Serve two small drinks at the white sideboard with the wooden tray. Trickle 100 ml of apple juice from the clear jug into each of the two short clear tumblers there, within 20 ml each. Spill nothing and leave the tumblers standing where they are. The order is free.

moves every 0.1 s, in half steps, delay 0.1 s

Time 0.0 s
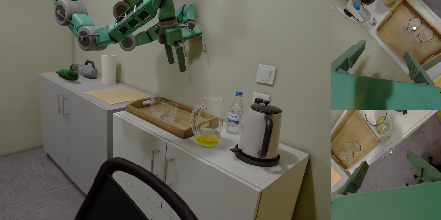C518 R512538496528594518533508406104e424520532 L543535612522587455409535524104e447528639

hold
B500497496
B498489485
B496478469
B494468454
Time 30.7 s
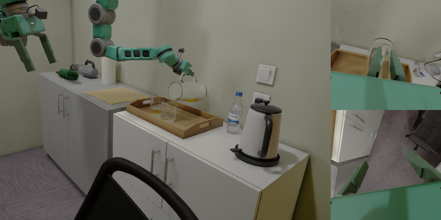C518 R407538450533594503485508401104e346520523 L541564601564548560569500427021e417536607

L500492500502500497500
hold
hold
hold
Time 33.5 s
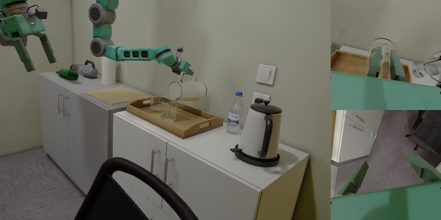C518 R407538450533594503485508401104e346520523 L540562601565545561569500427021e417536608

hold
L500492500502500497500
hold
hold
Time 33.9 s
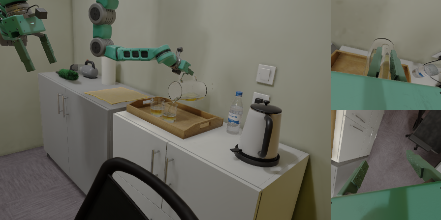C518 R407538450533594503485508401104e346520523 L540562601565544561569500427021e416535608

L501494498504500498500
hold
L499494497
hold
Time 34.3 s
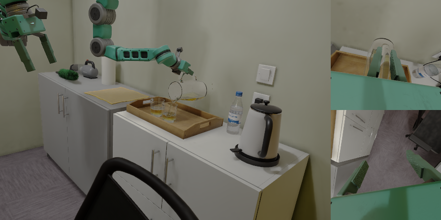C518 R407538450533594503485508401104e346520523 L540562600566543562569500427021e416536608

L501492498502500497500
hold
L503496502501500498500
L504502505498500503500
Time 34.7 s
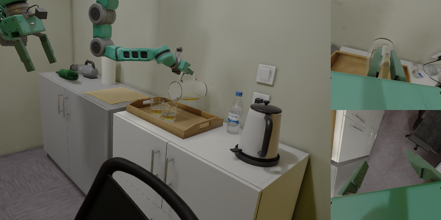C518 R407538450533594503485508401104e346520523 L540562600566543562569500427021e416535608

L509506508494500506500
L513506510494500506500
L515510511492500507500
L512512511493500508500
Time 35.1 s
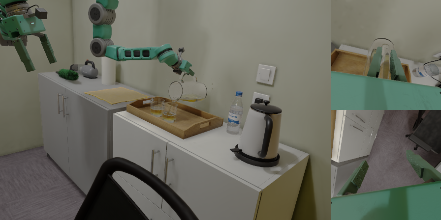C518 R407538450533594503485508401104e346520523 L542564602563550559569500427021e417536607

L512510511493500508500
L511506509494500506500
L508502507494500506500
L507496504495500504500
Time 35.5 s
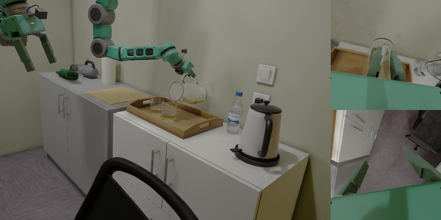C518 R407538450533594503485508401104e346520523 L544567604560557556569500427021e418536605

hold
hold
hold
hold
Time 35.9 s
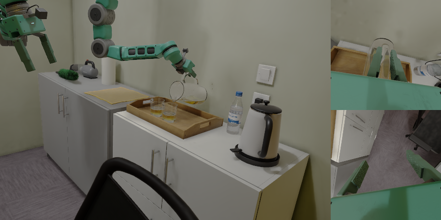C518 R407538450533594503485508401104e346520523 L544567604560558556569500427021e419536604

hold
hold
hold
hold
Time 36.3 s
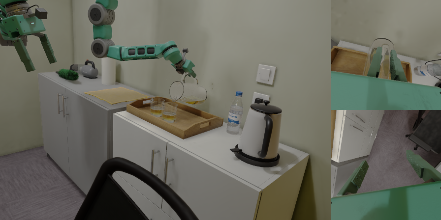C518 R407538450533594503485508401104e346520523 L544567604560558556569500427021e419536604

hold
hold
hold
hold
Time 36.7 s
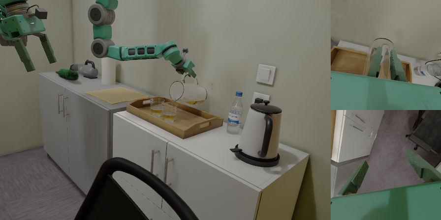C518 R407538450533594503485508401104e346520523 L544567604560558556569500427021e419536604

hold
L503492495500500500500
L507490488498500503500
L511484476495500504500
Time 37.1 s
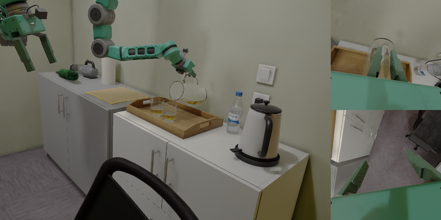C518 R407538450533594503485508401104e346520523 L544566603559559555569500427021e420536604

L517480466492500507500
L527476453488502509500
L532474445485506514500
L537476440484514516500
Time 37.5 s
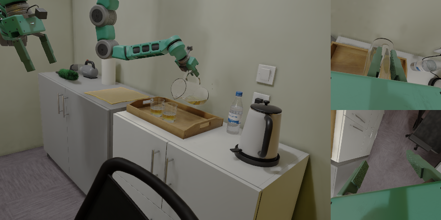C518 R407538450533594503485508401104e346521523 L548563596554568550568500426021e428537600

L536478442486522517500
L534484446489530515500
L532486449489534515500
L528490451492536514500
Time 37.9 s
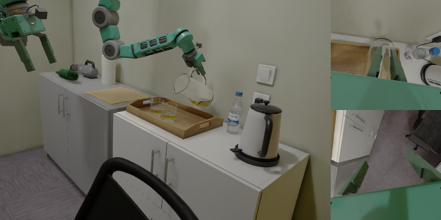C518 R407538450533594503485508401104e346521523 L555561585553578534554500416021e436537597

L527488453492538514500
L525490452495538513500
L524492454495538513500
L522492453496538514500
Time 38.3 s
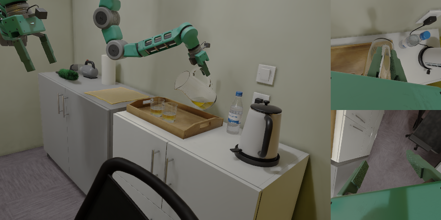C518 R407538450533594503485508401104e346521523 L560560576552584517531500405021e442536595

L521494452496538514500
L520494454497540512500
L518494453497540512500
L515496453499540513500
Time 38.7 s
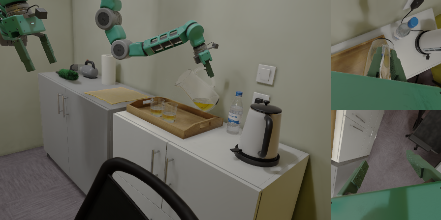C518 R407538450533594503485508401104e346520523 L563560567547588503505500400021e448535593

L514496452502538513500
L513496454503538511500
L509496452502538513500
L509496452502540513500
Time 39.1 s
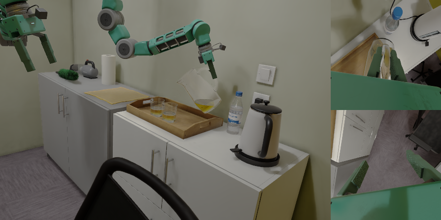C518 R407538450533594503485508401104e346521523 L565561558540591493479501402021e455533591

L506496453502540513500
L504498454503540511500
L501498454506540510500
L499498453506540510500
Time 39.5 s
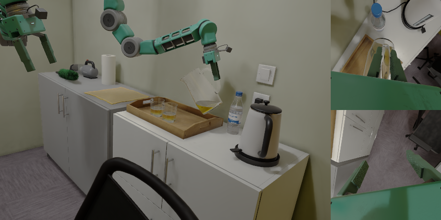C518 R407538450533594503485508401104e346521523 L566562549530594485454501411021e462530588

L499498453506540510500
L496500454506538510500
L495498456508538509500
L492498458508538509500
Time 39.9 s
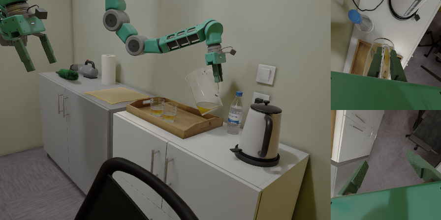C518 R407538450533594503485508401104e346521523 L566563541521596482433500426021e468527585

L492498458509540508500
L491500460508540507500
L488502461509540508500
L487500463509540508500
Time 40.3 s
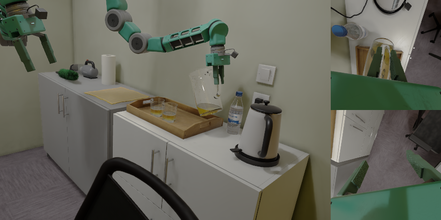C518 R407538450533594503485508401104e346521523 L564564533512598482415500447021e472524581

L484500463510540506500
L484500468509540505500
L481502468511540504500
L482504471511540504500
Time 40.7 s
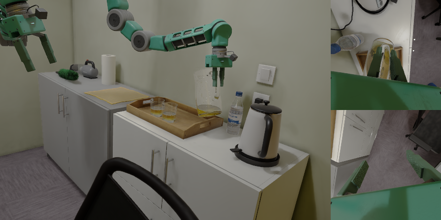C518 R407538450533594503485508401104e346520523 L560565526504599485404500471021e475521578

L483502469512540503500
L481502473510538503500
L480502475511538502500
L479502476509538501500
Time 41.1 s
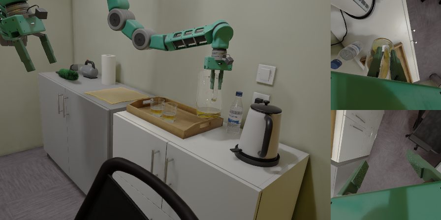C518 R407538450533594503485508401104e346520523 L556567521500599489400499497021e476519574

L480504479512540500500
L478506483512540500500
L479506484510540499500
L481504485508538498500
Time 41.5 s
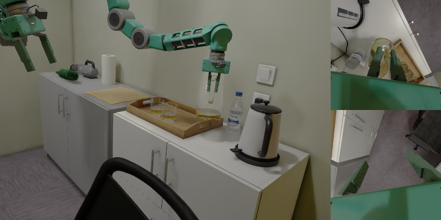C518 R407538450533594503485508401104e346520523 L552569517498600494403500524021e475518572

L482506487510538499500
L481506489511538497500
L481506489509538496500
L483508493507538495500
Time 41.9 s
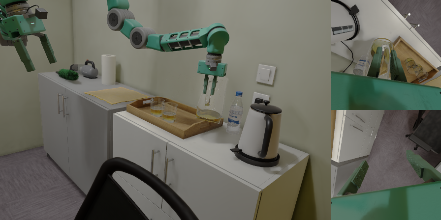C518 R407538450533594503485508401104e346520523 L548571514498600498412499548021e473518570

L485510494506536497500
L486514492506536497500
L489516491506536497500
L490524490505536496500
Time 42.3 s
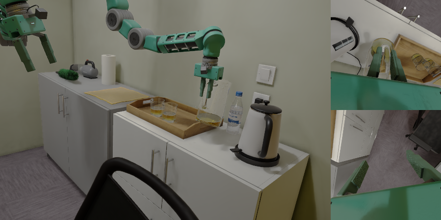C518 R407538450533594503485508401104e346520523 L545575513499600500426499568021e471519570

L494534487505532496500
L495550481507522492500
L495562476510512490500
L492562477513504485500
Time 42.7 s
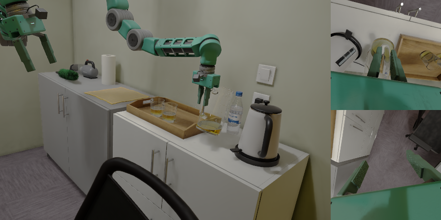C518 R407538450533594503485508401104e346520523 L543585509502600502439499579021e470520569

L486552480515500481500
L484538484515498478500
L484528484515500478500
L484524484517500478500
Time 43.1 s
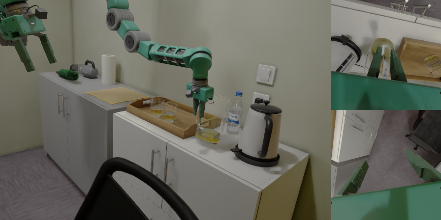C518 R407538450533594503485508401104e346520523 L540594506512599510439499579021e466523566

L486522485517500478500
L486520485516500479500
L490514490513500482500
L494510494511500485500
